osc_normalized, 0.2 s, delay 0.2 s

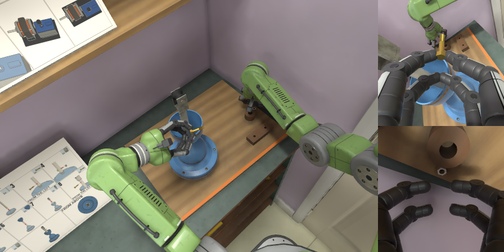R 572 -357 903, 16 -31 -94, 88 47 -1, 23, tips 18 -20 131, 18 19 131, -18 19 130, -18 -19 130. L 500 38 1158, 4 -90 -42, -79 24 -57, 6, tips 18 10 146, 18 -12 146, -18 -6 145, -18 3 145. Base. Camera 130 231 1786, 50 -28 -82, -63 -77 -12

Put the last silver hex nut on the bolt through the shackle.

[0.000, 0.000, 0.000, 0.000, 0.000, 0.000, 0.64, 0.000, 0.000, 0.000, 0.000, 0.000, 0.000, 0.000, 0.000, 0.000, 0.000, 0.000, 0.000, 0.182, 0.102, -0.013, 0.105, 0.262, 0.111, 1.00, 0.000, 0.000, 0.000, 0.000, 0.000, 0.000, 0.000, 0.000, 0.000, 0.000, 0.000, 0.000, 0.000, 0.000, 0.000]
